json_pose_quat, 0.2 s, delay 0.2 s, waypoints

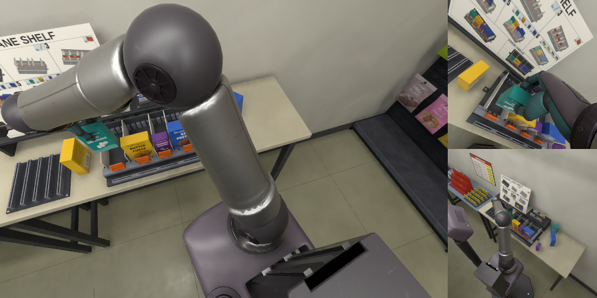R 508 298 189, -1 -8 -100, 99 -16 0, 28, tips 15 25 124, 23 68 125, 6 68 125, -10 43 56, -22 42 51. Base. Camera 2 123 694, 45 -24 -86, -47 -88 0
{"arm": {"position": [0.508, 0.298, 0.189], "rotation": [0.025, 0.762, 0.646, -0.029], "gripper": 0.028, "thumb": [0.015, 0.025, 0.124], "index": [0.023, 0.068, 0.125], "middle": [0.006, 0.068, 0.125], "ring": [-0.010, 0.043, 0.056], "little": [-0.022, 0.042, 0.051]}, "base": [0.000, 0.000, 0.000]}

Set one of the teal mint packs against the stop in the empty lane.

{"arm": {"position": [0.507, 0.300, 0.148], "rotation": [0.027, 0.766, 0.641, -0.032], "gripper": 0.014, "thumb": [0.018, 0.053, 0.114], "index": [0.022, 0.054, 0.121], "middle": [0.005, 0.055, 0.120]}}
